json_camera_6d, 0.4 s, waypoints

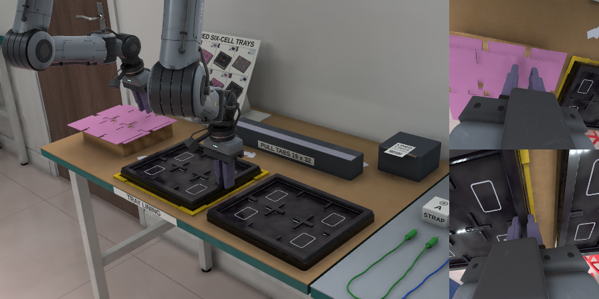R 3 80 1479, 7 90 42, 70 26 -66, 15. L -242 -131 1798, 21 81 54, 71 25 -66, 24. Base. Camera 732, -7 -90 -42
{"right": {"position": [0.003, 0.080, 1.479], "rotation": [0.708, -0.342, 0.618, 0.703, 0.259, -0.662], "gripper": 0.015}, "left": {"position": [-0.242, -0.131, 1.798], "rotation": [0.673, -0.524, 0.521, 0.708, 0.254, -0.659], "gripper": 0.024}, "base": [0.000, 0.000, 0.000]}

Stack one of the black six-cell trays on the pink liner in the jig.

{"right": {"position": [0.003, 0.080, 1.479], "rotation": [0.708, -0.343, 0.617, 0.703, 0.260, -0.662], "gripper": 0.028}, "left": {"position": [-0.242, -0.131, 1.798], "rotation": [0.673, -0.524, 0.521, 0.708, 0.254, -0.659], "gripper": 0.024}, "base": [0.000, 0.000, 0.000]}
